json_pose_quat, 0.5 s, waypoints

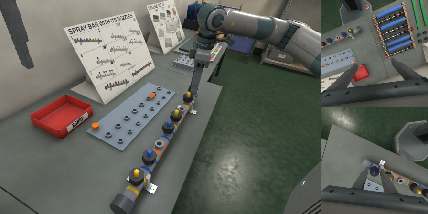R 503 -349 95, 0 0 -100, -49 87 0, 45. L 594 220 320, 0 0 -100, 0 100 0, 128. Base. Camera 243 244 470, 45 -65 -61, -77 -63 10
{"right": {"position": [0.503, -0.349, 0.095], "rotation": [0.002, -0.256, 0.967, 0.001], "gripper": 0.045}, "left": {"position": [0.594, 0.220, 0.320], "rotation": [0.001, 0.000, -1.000, 0.000], "gripper": 0.128}, "base": [0.000, 0.000, 0.000]}

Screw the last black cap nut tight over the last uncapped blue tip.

{"right": {"position": [0.503, -0.349, 0.094], "rotation": [0.001, -0.158, 0.988, 0.001], "gripper": 0.000}, "left": {"position": [0.594, 0.221, 0.319]}}
